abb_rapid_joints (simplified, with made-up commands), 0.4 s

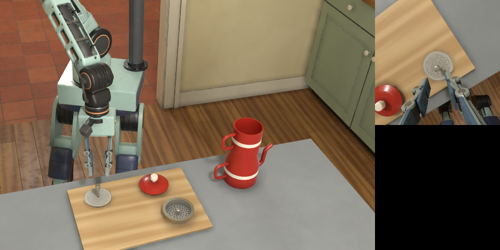R joints 35 31 62 120 -42 44 -135, 456 118 107, 13 3 -99, 12 -99 -1, 32. Torso joints 368. Camera 1542 387 1094, -80 -2 -59, -8 99 7
MoveAbsJ [35.0,30.7,61.8,119.5,-41.9,44.5,-135.4], v10, fine, tool0;
g_MoveTo 32.4;
Set_torso [368.4];

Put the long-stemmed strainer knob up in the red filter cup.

MoveAbsJ [33.1,31.8,59.6,118.9,-43.7,44.2,-133.9], v30, fine, tool0;
